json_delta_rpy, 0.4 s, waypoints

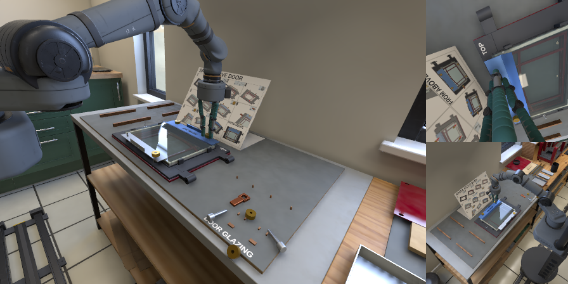R 667 -2 67, 0 0 -100, -94 -35 0, 23. Base. Camera 123 -526 385, 67 61 -43, 69 -72 7

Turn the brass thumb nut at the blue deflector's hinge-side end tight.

{"arm": {"position": {"x": 0.1, "y": 0.3, "z": -0.1}, "rotation": {"roll": -0.1, "pitch": 0.1, "yaw": -51.2}, "grip": 0.11}, "base": {"forward": 0.0, "left": 0.1, "turn_left": 0.0}}
